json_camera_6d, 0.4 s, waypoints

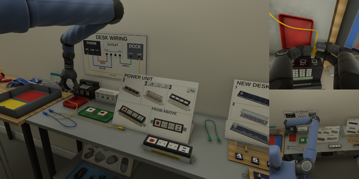R -449 17 1332, -11 90 42, -92 -26 31, 6, tips 0 -15 158, 15 13 159, -15 14 160. Base. Camera 593, 0 -92 -38
{"arm": {"position": [-0.449, 0.017, 1.332], "rotation": [-0.386, 0.352, -0.853, -0.916, -0.260, 0.307], "gripper": 0.006, "thumb": [0.000, -0.015, 0.158], "index": [0.015, 0.013, 0.159], "middle": [-0.015, 0.014, 0.160]}, "base": [0.000, 0.000, 0.000]}

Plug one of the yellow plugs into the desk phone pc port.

{"arm": {"position": [-0.449, 0.038, 1.359], "rotation": [-0.262, 0.370, -0.891, -0.956, -0.223, 0.189], "gripper": 0.000, "thumb": [0.000, -0.003, 0.150], "index": [0.015, 0.003, 0.154], "middle": [-0.015, 0.003, 0.154]}, "base": [0.000, 0.000, 0.000]}
